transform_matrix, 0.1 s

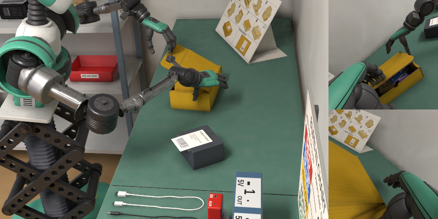R 638 27 85, 7 39 -92, 85 45 26, 96, tips 15 -13 123, 21 105 124, 4 106 125, -12 107 122, -28 105 102. L 465 194 185, 9 -15 -98, -92 36 -14, 59, tips 17 -11 125, 21 -85 125, 4 -85 125, -12 -85 122, -27 -86 109. Base. Camera 581 -1538 982, -6 85 -53, 100 2 -8
right matrix: -0.516 0.853 0.071 0.638 0.801 0.451 0.394 0.027 0.304 0.260 -0.917 0.085; gripper: 0.096; thumb: 0.015 -0.013 0.123; index: 0.021 0.105 0.124; middle: 0.004 0.106 0.125; ring: -0.012 0.107 0.122; little: -0.028 0.105 0.102
left matrix: -0.377 -0.921 0.092 0.465 -0.921 0.362 -0.146 0.194 0.101 -0.140 -0.985 0.185; gripper: 0.059; thumb: 0.017 -0.011 0.125; index: 0.021 -0.085 0.125; middle: 0.004 -0.085 0.125; ring: -0.012 -0.085 0.122; little: -0.027 -0.086 0.109
base: 0.000 0.000 0.000

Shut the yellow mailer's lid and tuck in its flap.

right matrix: -0.516 0.854 0.072 0.638 0.801 0.451 0.394 0.028 0.304 0.260 -0.917 0.085; index: 0.021 0.105 0.125
left matrix: -0.378 -0.921 0.090 0.465 -0.920 0.363 -0.147 0.194 0.102 -0.138 -0.985 0.185; gripper: 0.051; thumb: 0.070 -0.061 0.105; index: 0.024 -0.127 0.111; middle: 0.004 -0.124 0.123; ring: -0.014 -0.111 0.120; little: -0.032 -0.099 0.104
